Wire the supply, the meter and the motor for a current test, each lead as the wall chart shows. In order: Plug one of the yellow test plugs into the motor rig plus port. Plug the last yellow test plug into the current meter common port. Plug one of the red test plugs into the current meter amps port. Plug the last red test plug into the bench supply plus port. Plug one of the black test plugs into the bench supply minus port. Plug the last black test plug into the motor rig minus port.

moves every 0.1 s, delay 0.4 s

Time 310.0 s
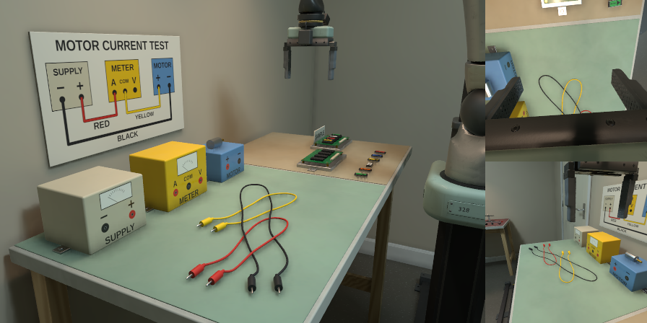C517 R543519517500600500587500451110e616441468

hold
B504500500
B515500500
B529500501
B542500501
B552500501
B558500501
B559500502
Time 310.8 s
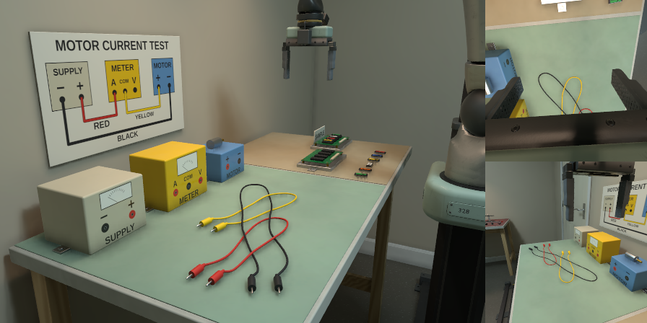C517 R540519511500600500587500451110e613441463

B556500502
B550500501
B540500500
B527500500
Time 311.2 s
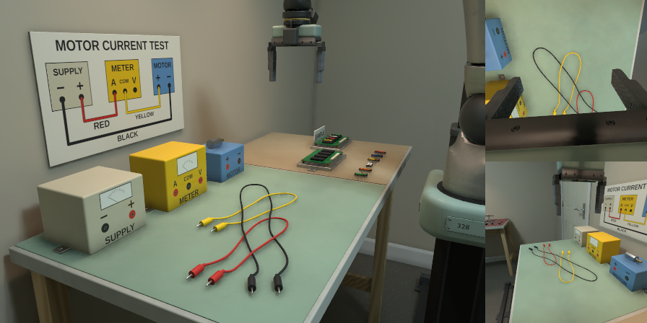C517 R527519489500600500588500452110e601441441

B513500501
hold
hold
hold
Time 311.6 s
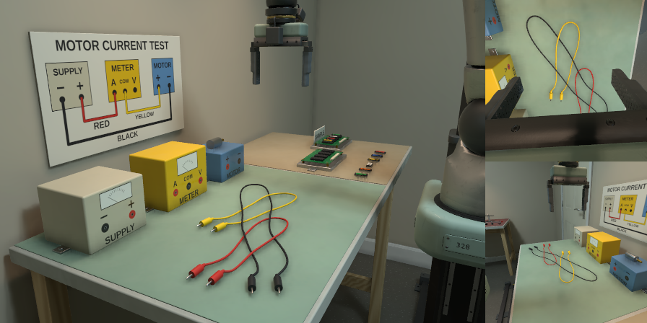C517 R518519473500600500588500452110e593441425

hold
hold
R496506497500501500460
R490514492499501501460
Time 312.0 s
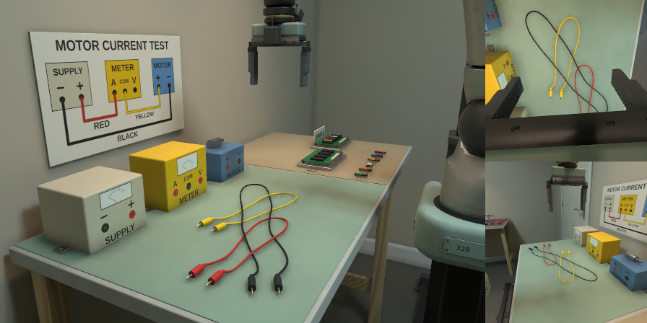C517 R518519472500600500588500452110e592441425

R483524486498502501460
R478533481497503502460
R472540477496504503470
R469543475495505503500
R468546474495505503500
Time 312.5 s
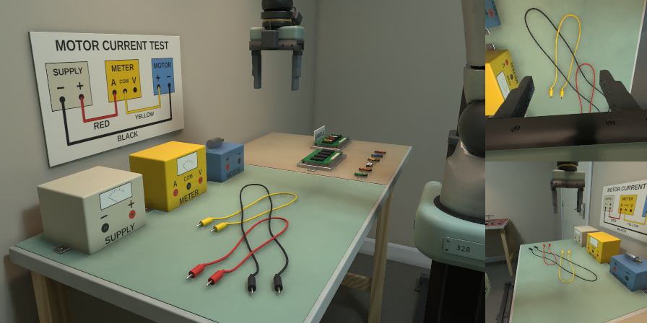C517 R515523470499600499587500451057e588442423

R468546474496505504500
R468545474496505504500
R468545474496504504500
R470543476496504504500
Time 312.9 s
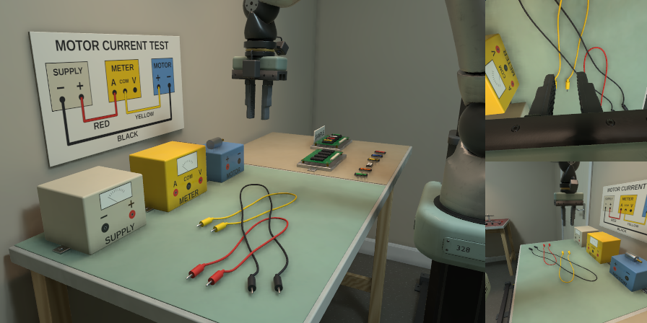C517 R503541459496600492584499445026e573448418

R473539477496504503500e471521493
R477532481497503502500
R481526485499502502500
R487518491
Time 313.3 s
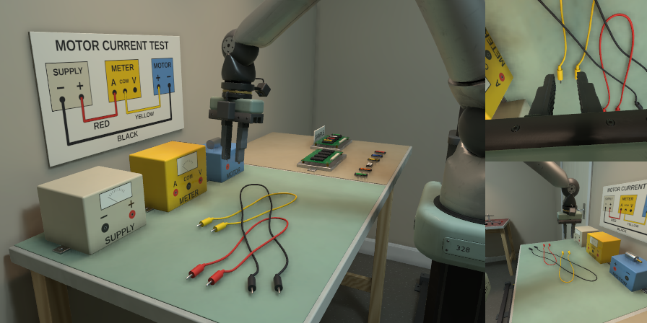C517 R489562448491599487580500440026e558456416

R492512493
R496505496
R499501499
hold
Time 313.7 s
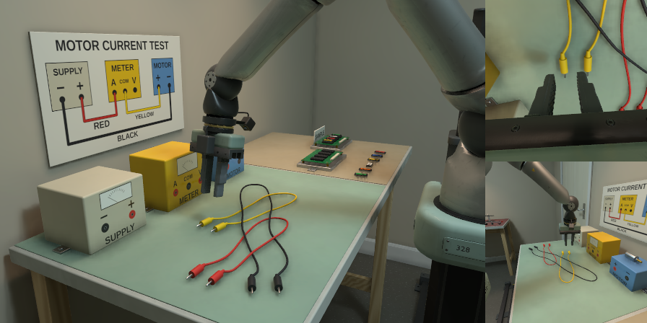C517 R480575440487598484577500436026e549463413

hold
hold
hold
hold
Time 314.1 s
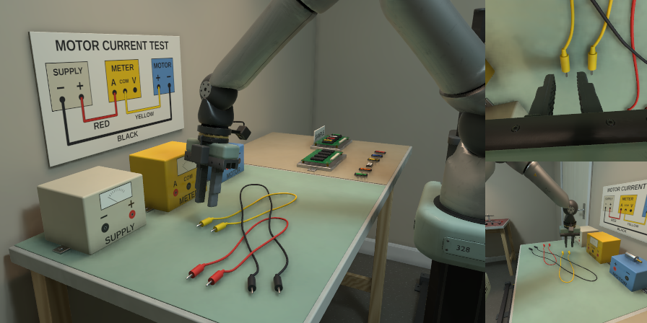C517 R479577439487598484577500436026e549464413

hold
R500506501
R500512501
R500515500
R500516500
R500515501
R500513500
R499509500
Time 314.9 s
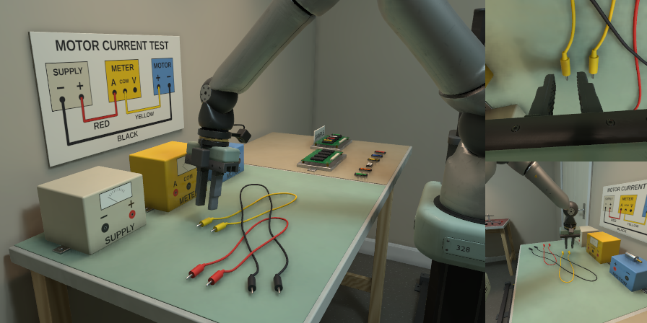C517 R479581439487598484577500437026e547466414

R500507500
R500504500
hold
hold
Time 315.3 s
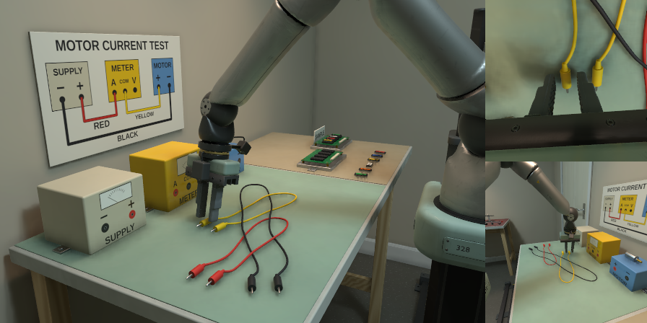C517 R479587439487598484577500436026e544469414

R500500500500500500474
hold
hold
hold
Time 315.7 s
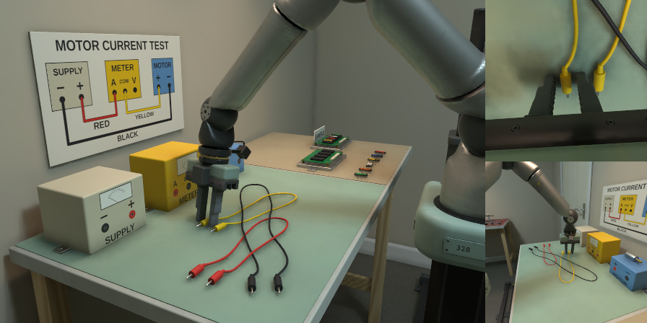C517 R479588439487598484577500436026e543469415

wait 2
R501492502
R502482504500503500500
R505470510499511500500
R509463518500519500500e520482494
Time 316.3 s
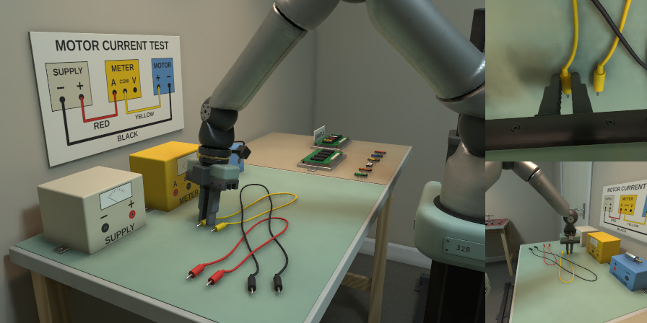C517 R479588439487598484577500436012e543469415

R516469532500525500500e519484498
R523481544500528500500e514488505
R527492553500530500500
R528498554500531500500
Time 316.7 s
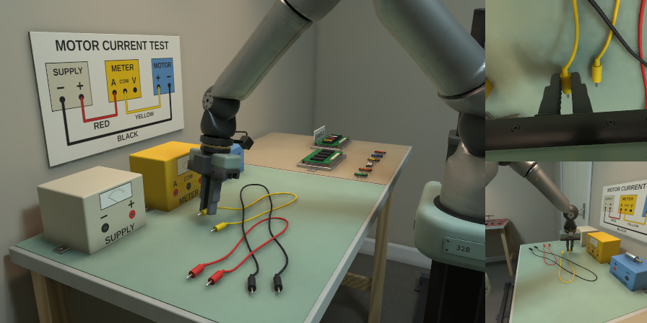C517 R480579443485598485569500428012e550463414

R527500554500531499500
R528500555500531499500
R528501554500531500500e493505512
R526502554501530500500e489509512
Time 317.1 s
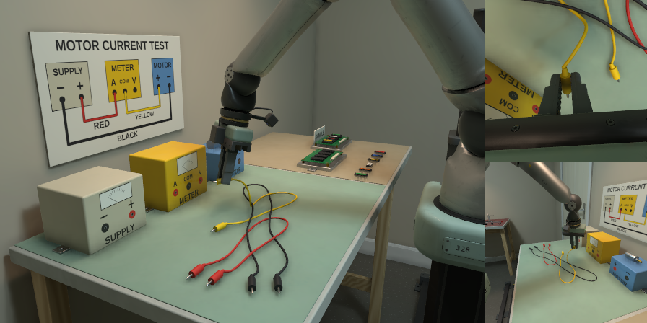C517 R490571463480598493532500405012e554459418

R516508550501528500500e482516514
R504514545500525500500
R491517532500518500500
R482517519500510500500
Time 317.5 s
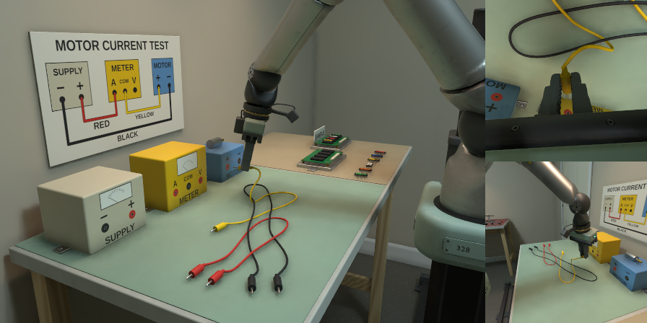C517 R502571487479598503485499401012e551461423

R482512510501504500500
R486506507
R493501503500500500500
R498500501
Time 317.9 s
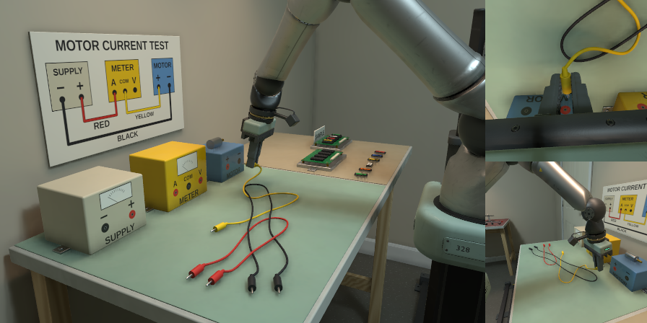C517 R502577504482598509454499411012e541472429

hold
R500500500
hold
R499500502
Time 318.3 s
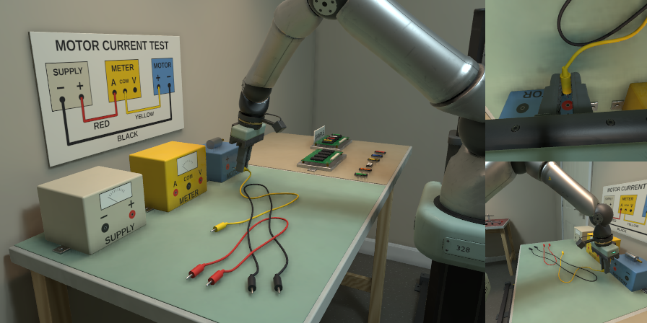C517 R497580506483598510452500412012e539475431

R497500503
R495500504
R494500503
R494500503
R494500503
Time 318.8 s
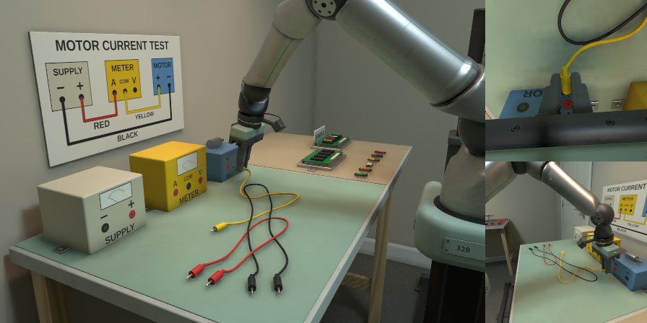C517 R496580507482598510452500412012e538475431

R495500503500500501500
R494500503
R493499504501500501500
R492499505
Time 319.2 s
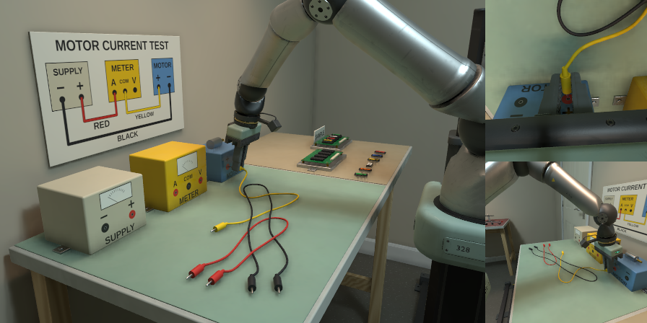C517 R494580509482598510452500412012e537477432

R491499505
R490499506501500502500
R491500505
hold
